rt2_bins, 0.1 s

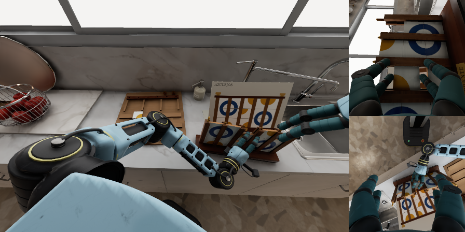R 380 -160 1306, 0 0 -100, 0 100 0, 112, tips 19 -66 131, 19 66 131, -19 66 131, -19 -66 131. L 515 -103 1060, 96 -26 0, 0 -1 -100, 66, tips 18 41 131, 19 -41 131, -19 -36 131, -19 35 131. Base. Head 32 49. Camera 121 40 1531, 56 35 -75, 52 -85 0

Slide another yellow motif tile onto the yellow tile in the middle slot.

0 128 128 128 128 128 128 0 128 128 128 128 128 128 128 128 128 128 128 128 123 125 129 128 128 128 103 128 128 128 128 128 128 128 127 128 128 129 128 128 128 128 128 128
